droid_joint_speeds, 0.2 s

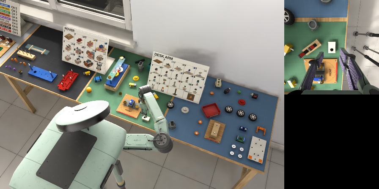R joints 83 104 -81 127 -74 88 135, 582 -111 103, 0 1 -100, -100 1 0, 48. Torso joints 590. Base. Camera -279 -523 1669, 51 26 -82, 41 -91 -3

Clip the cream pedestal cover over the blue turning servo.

[-0.01, -0.05, -0.08, 0.02, -0.09, -0.03, 0.01, 0.60, 0.002, 0.000, 0.000, 0.00]
